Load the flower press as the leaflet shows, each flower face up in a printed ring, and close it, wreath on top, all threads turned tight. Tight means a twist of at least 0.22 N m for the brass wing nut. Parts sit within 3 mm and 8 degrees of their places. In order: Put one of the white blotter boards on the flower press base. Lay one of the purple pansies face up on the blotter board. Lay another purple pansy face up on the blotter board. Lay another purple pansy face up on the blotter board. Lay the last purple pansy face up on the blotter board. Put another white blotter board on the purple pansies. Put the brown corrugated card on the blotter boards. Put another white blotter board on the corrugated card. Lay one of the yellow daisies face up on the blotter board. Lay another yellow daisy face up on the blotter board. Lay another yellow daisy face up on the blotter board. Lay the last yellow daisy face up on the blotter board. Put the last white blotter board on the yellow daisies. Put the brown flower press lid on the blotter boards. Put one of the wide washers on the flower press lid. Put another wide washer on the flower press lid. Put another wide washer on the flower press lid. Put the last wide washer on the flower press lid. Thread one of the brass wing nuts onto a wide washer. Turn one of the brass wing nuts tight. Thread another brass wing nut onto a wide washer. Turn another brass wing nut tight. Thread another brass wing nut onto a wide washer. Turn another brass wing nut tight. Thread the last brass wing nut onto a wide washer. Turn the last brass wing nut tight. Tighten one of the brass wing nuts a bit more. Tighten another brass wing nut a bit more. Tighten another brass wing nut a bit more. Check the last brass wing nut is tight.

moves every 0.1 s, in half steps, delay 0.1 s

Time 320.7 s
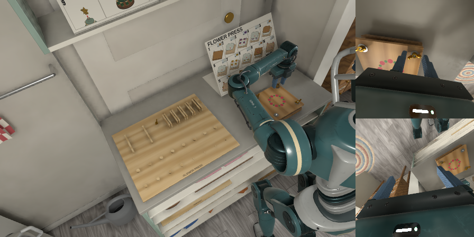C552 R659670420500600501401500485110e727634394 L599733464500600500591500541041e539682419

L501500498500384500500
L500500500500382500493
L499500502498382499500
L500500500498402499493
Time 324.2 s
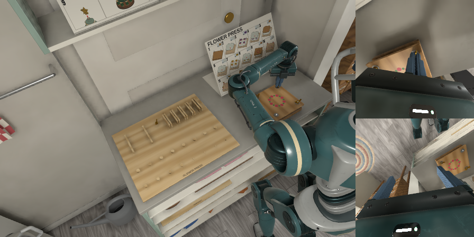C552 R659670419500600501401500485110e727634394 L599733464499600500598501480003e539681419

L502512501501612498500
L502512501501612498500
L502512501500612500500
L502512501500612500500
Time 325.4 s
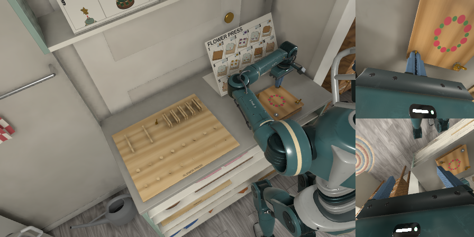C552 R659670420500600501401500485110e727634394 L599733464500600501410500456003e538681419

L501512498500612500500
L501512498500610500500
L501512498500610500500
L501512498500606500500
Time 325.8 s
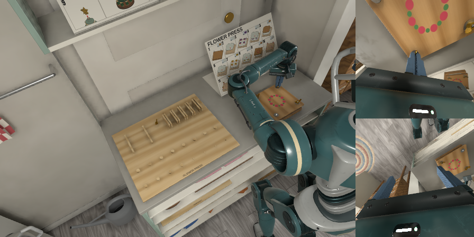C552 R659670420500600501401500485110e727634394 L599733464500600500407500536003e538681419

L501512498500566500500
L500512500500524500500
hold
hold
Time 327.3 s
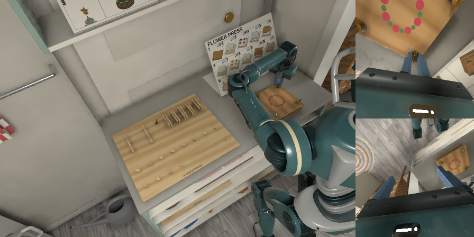C552 R659670420500600500401500485110e727634394 L599732464500600500428500569016e538680419

L400494475498432499500
L378504472498418499500
L375506472498416499500
L376504471499414502500
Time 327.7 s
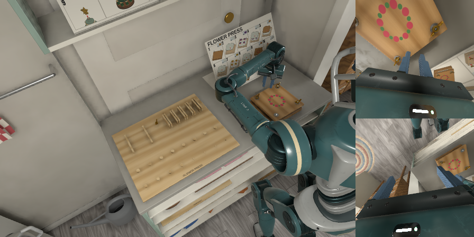C552 R659670420500600501401500485110e727634394 L581729460501600500406501534024e522679413

L379504470497416500500
L379504473498416499500e427494431
L381504474500416500500e433496428
L384504474499416502500e444502431
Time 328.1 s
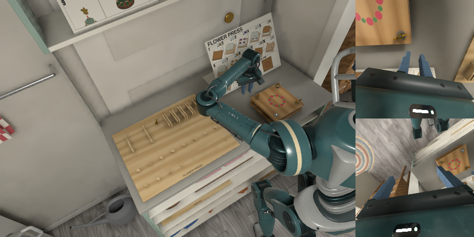C552 R659670420500600500401500485110e727634394 L554730454501600500405501470024e503679398

L382504473497414500500e449502427
L382504473498416499500
L383504475500416500500
L376504474499416502500
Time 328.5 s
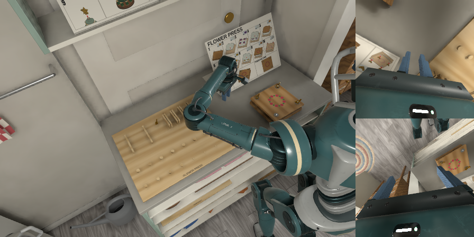C552 R659670420500600501401500485110e727634394 L528731448501600500442501418024e492680382

L369504471499416502500
L366504471500416500500
L370504472500416500500
L373504471500416500500
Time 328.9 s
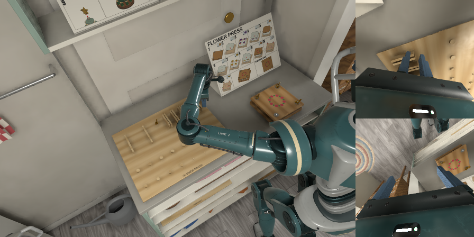C552 R659670420500600501401500485110e727634394 L500732442500600500503500400024e486681368

L375504472500416500500
L375504472500416500500
L375504472499416502500
L375504472499414502500e500494507
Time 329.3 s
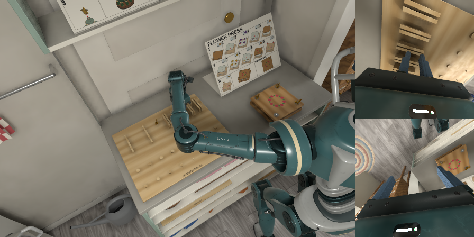C552 R659670420500600501401500485110e727634394 L475732436501600500556500417024e484681361

L378506475500418500500e503496520
L395514479502430501500e505500528
L423522484499448502500
L456516493499470502500
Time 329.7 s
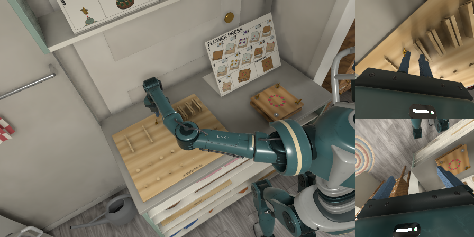C552 R659670420500600501401500485110e727634394 L446734429501600500596499472024e485681365

hold
hold
hold
L500500500
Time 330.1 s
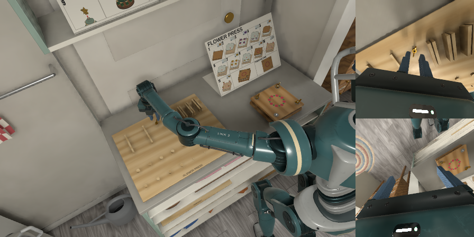C552 R659670420500600501401500485110e727634394 L441736428500600500599500485024e486681368

hold
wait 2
L499518502500500500489
L499534502
L499534502
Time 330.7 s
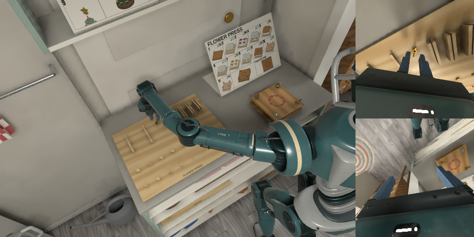C552 R659670420500600501401500485110e727634394 L441738428500600500599500484019e486682368

L502526501
L502514501
hold
hold
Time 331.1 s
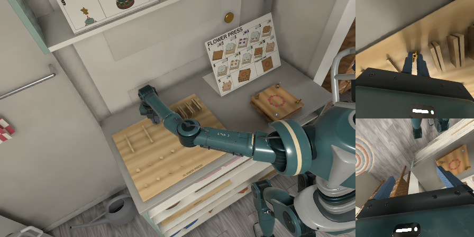C552 R659670420500600501401500485110e727634394 L441744428500600500599500484013e486684369

L500500500500500500488
hold
hold
hold
hold
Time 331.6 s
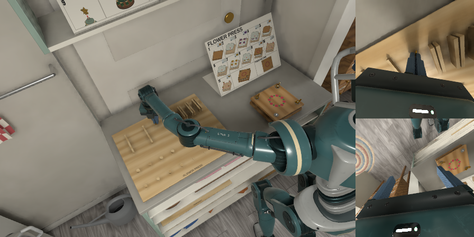C552 R659670420500600501401500485110e727634394 L441744428500600500599500484003e486684369

hold
L500470500
L504444501
L531440498500492500500
L561452494500482500500
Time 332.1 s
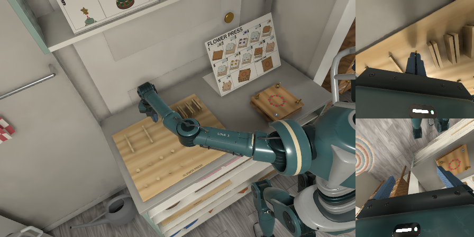C552 R659670420500600501401500485110e727634394 L441738428500600500599500484002e486682368

L589470492501474498500
L612486491500468497500
L621496493500464497500
L626496492500462497500
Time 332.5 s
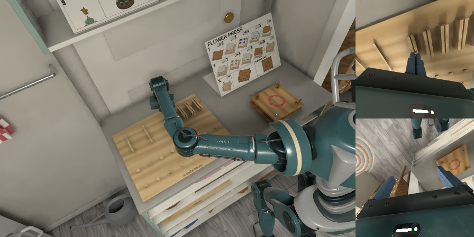C552 R659670420500600500401500485110e727634394 L459730427499600501600501502002e483680356

L625496490498462496500
L622498491498464496500
L623498492498464499500
L626498492498464499500
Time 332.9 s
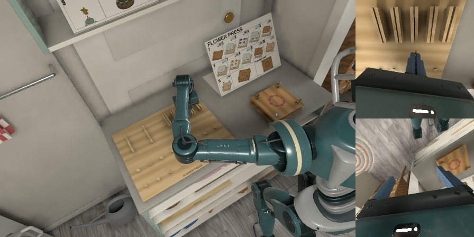C552 R659670420500600500401500485110e727634394 L485729425499600501595501530002e483681350

Re500500500 L626496492500464497500e502492521
L625496490500464497500
L623496492498464499500
L623498492497464498500
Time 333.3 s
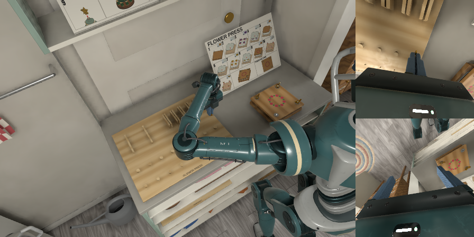C552 R659670420500600501401500485110e727634394 L512728424499600501584500554002e483680354

L623496492500462497500
L620496490498464499500
L622496491498464499500e529488584
L623496492498464499500
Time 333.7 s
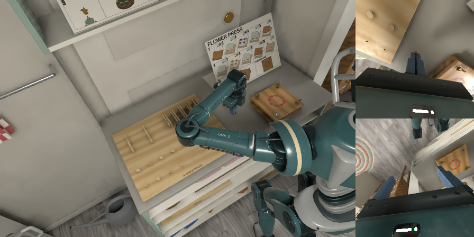C552 R659670420500600501401500485110e727634394 L539727422499600500566500575002e486679369

L621496493500464500500
L622496491500462500500
L621496493500462497500
L621498493500464497500
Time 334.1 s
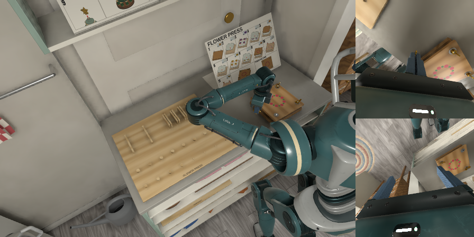C552 R659670420500600501401500485110e727634394 L566726420499600500543500590002e497677390

L599506495500470500500
L575516494500476500500
L541514497
L513506499501496498500
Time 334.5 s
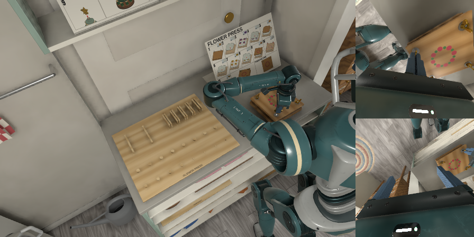C552 R659670420500600501401500485110e727634394 L586727419499600500524500597002e514676407

hold
hold
hold
hold
hold
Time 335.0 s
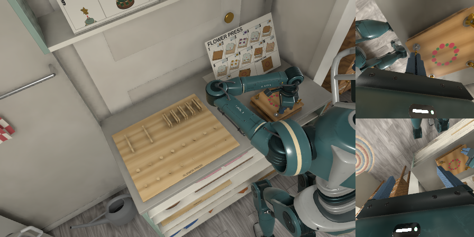C552 R659670420500600501401500485110e727634394 L590729419500600501520500598002e515676408

L487504505
L475508507
L479506505
hold
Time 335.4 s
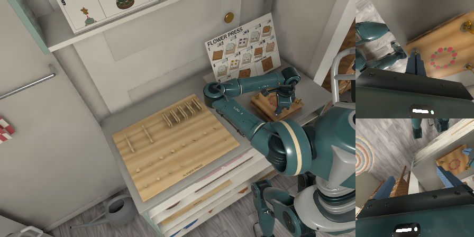C552 R659670420500600501401500485110e727634394 L586730420500600500520500598002e513677406

hold
hold
hold
L502504501
L502508501
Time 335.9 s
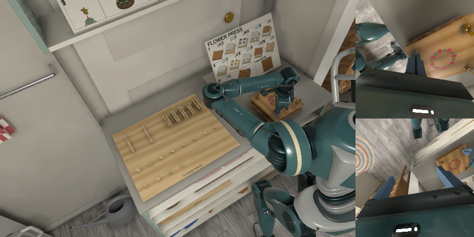C552 R659670420500600501401500485110e727634394 L586730420500600501520500598002e512677406

L501510498
L501510498
L500510500
hold
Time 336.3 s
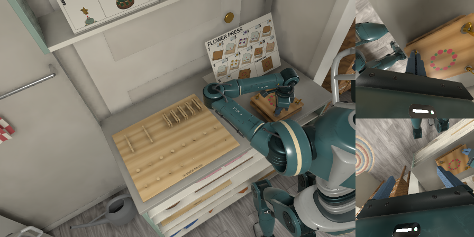C552 R659670420500600501401500485110e727634394 L586731420499600501520500598002e513678406

hold
L500504500498548499500e498498499
L500504500498598499500
L500504500498618499500
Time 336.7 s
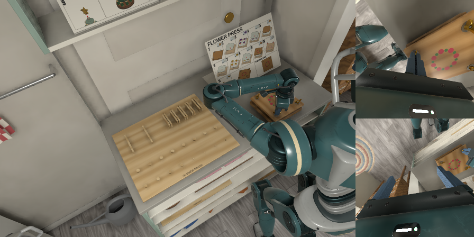C552 R659670420500600501401500485110e727634394 L586731420499600500524500597002e512678406

L500504500498618499500
L500504500498618499500
L502504501498616499500e500500500
L502504501498618499500
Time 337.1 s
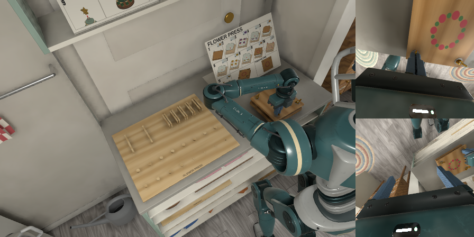C552 R659670420500600501401500485110e727634394 L586731420499600500594501535002e513679406

L502504501498620499500
L502504501498618499500
L502504501498620499500
L502504501500620500500e502504501
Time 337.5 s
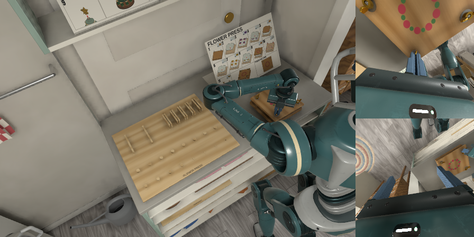C552 R659670420500600501401500485110e727634394 L586731420499600500592501460002e512679406

L502504501500618500500
L502504501500618500500
L502504501498618499500e503500500
L502504501500618500500
